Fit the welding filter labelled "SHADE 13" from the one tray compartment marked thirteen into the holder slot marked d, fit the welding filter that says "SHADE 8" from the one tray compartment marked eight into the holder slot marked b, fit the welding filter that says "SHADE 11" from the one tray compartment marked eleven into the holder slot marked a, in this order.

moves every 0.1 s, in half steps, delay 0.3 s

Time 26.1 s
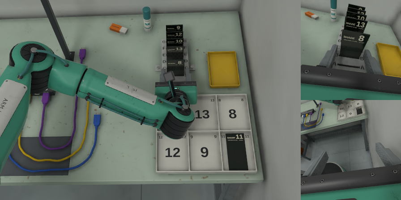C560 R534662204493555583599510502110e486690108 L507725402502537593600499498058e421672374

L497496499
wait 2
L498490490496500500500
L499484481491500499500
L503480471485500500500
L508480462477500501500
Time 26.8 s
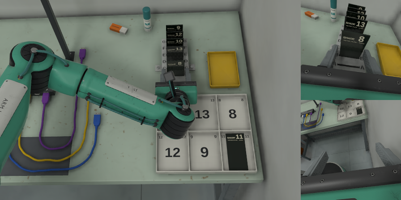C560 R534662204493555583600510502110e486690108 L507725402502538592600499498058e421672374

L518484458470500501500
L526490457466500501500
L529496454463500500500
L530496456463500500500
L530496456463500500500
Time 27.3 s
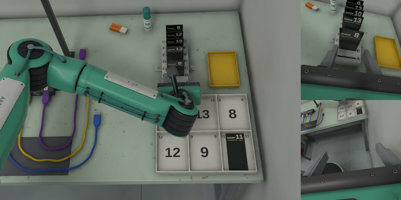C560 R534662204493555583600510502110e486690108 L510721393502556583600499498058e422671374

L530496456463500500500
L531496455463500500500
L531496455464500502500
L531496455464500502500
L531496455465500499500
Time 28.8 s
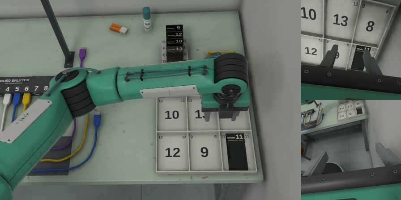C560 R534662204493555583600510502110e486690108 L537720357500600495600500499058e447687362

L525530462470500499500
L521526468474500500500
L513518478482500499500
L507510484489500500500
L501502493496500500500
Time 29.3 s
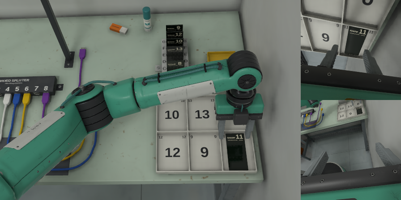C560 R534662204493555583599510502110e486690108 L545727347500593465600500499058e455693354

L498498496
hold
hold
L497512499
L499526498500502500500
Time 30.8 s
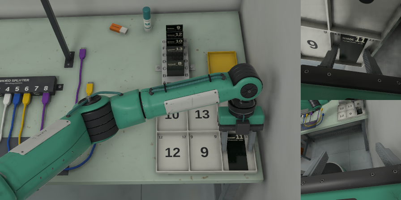C560 R534662204493555583600510502110e486690108 L547738344499590457600500498052e456697351

hold
L497498499
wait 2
L498488496504500500500
L497476499508500499500
L493458505516500498500
L486448514523498499500
L477450529530500501500
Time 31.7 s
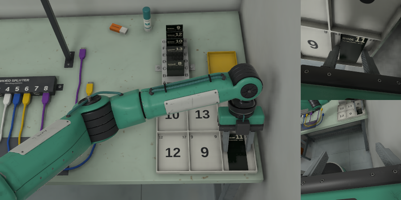C560 R534662204493555583599510502110e486690108 L547737344499591459600500498050e455696352

L470458542537500500500
L468464548539500499500
L463466547539500499500
L463468547539500499500
L463470547539500499500
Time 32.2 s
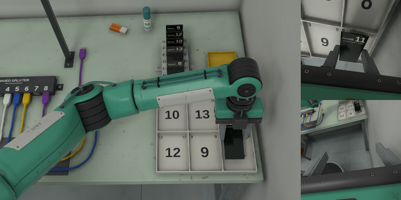C560 R534662204493555583599510502110e486690108 L542726352500599485600500498050e450689359

L462472545537500500500
L462474545537498500500
L462476545539500499500
L463476543539500499500
L463478541539500499500
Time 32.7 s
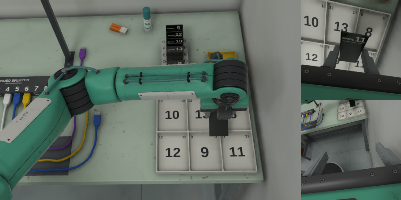C560 R534662204493555583599510502110e486690108 L533718365500598520600500498050e440682366

L463480541539500499500
L463482541539500499500
L463482541538498498500
L461486542539498499500
L462488539539500499500
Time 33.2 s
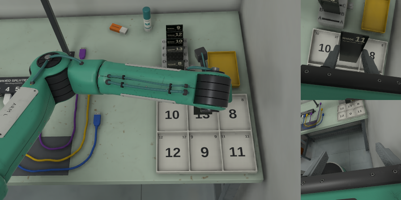C560 R534662204493555583599510502110e486690108 L523713377501585553600500498050e431675371

L462494539539500499500
L460496540539500499500
L464504538534500499500
L469512534530500499500
L476510525522500500500
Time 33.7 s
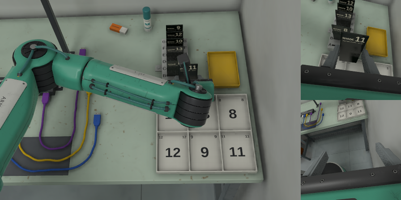C560 R534662204493555583599510502110e486690108 L513711388502560580600499498050e423669374

L484506513513500499500
hold
hold
L497496499
hold
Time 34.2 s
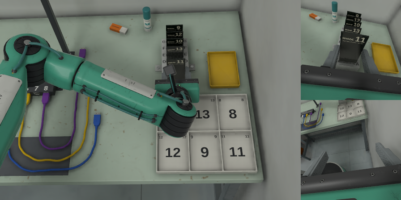C560 R534662204493555583599510502110e486690108 L507714395502543590600499498050e420667375

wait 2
L499502498
L499508498
L499512498
L497514499
L497516497
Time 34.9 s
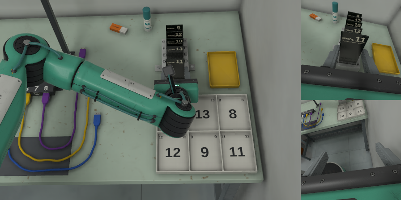C560 R534662204493555583600510502110e486690108 L507715395502543590600499498050e420667375

L498516496
L498520496
L499522498
L497520499
L497516499
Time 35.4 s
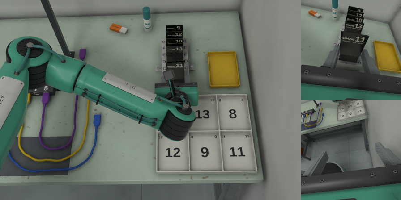C560 R534662204493555583600510502110e486690108 L507720395502543590600499498050e421670375

L498508496
hold
L499500498500500500500
hold
L497500499500500500510
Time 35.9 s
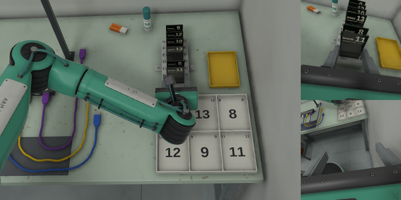C560 R534662204493555583600510502110e486690108 L507724395502543590600499498050e421672374

L497500499499500498508
hold
hold
L498496494
L497494488
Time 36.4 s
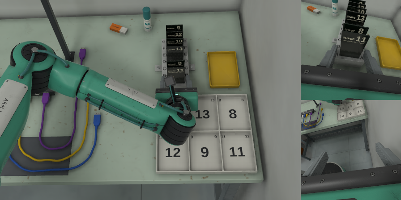C560 R534662204493555583599510502110e486690108 L507725395502543590600499498058e421672374

L498488475498500501513
L498474458494500500500
L496458443485500500527
L497442439474500500500
L497434441468500500514
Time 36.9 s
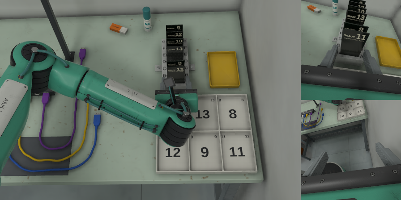C560 R534662204493555583600510502110e486690108 L507723392502544590600499498071e422672374

L497436450466500501500
L496446458470500501505
L498460468478500500500
L498476479487500501500
L498486490494500500500
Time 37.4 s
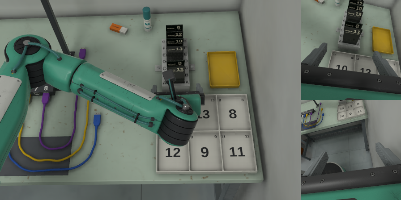C560 R534662204493555583599510502110e486690108 L507708377502565576600499498110e421666375

hold
hold
hold
hold
hold
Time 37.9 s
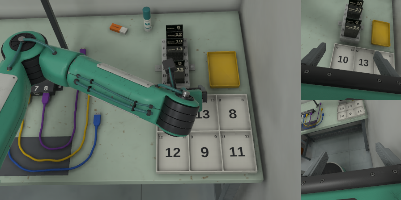C560 R534662204493555583599510502110e486690108 L507704374502571570600499498110e421665375

hold
hold
hold
hold
hold
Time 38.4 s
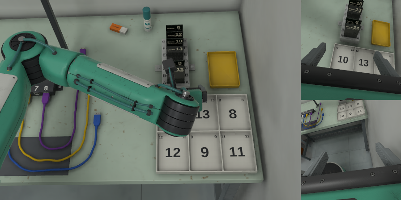C560 R534662204493555583600510502110e486690108 L507704374502571570600499498110e421665375

hold
hold
hold
hold
hold
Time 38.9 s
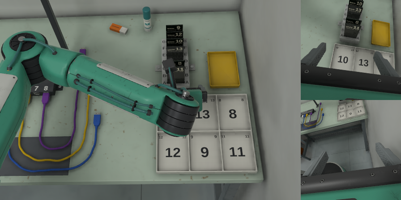C560 R534662204493555583599510502110e486690108 L507704374502571570600499498110e421665375

done
